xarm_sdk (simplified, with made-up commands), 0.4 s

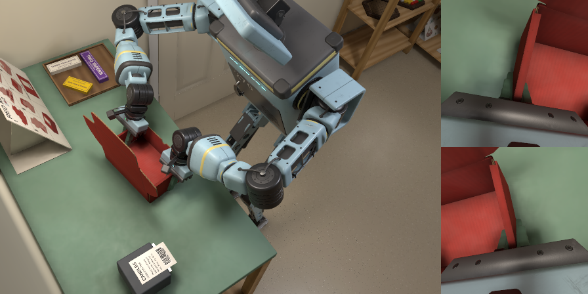R 512 -182 845, 35 4 -94, 9 -100 0, 9. L 488 47 840, 33 4 -94, 10 -99 -1, 9. Base. Camera 934 649 2128, -43 -39 -81, -77 62 11
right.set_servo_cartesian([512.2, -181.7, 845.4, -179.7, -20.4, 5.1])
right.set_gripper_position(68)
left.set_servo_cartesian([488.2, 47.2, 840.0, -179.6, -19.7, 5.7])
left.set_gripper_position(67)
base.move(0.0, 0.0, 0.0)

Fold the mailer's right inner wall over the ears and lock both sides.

right.set_servo_cartesian([513.4, -182.0, 834.9, -179.6, -20.0, 5.1])
left.set_servo_cartesian([492.6, 48.2, 837.0, -179.2, -19.9, 5.7])
left.set_gripper_position(68)
